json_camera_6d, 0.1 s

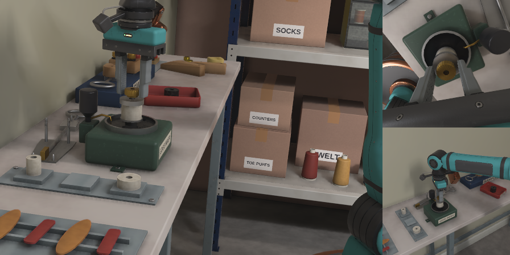R -113 -74 1130, -7 95 30, -91 -18 37, 38. Camera 414, 7 -95 -30
{"arm": {"position": [-0.113, -0.074, 1.130], "rotation": [-0.410, 0.251, -0.877, -0.910, -0.182, 0.373], "gripper": 0.038}}

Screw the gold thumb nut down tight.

{"arm": {"position": [-0.113, -0.073, 1.130], "rotation": [0.195, 0.308, -0.931, -0.978, -0.005, -0.207], "gripper": 0.038}}
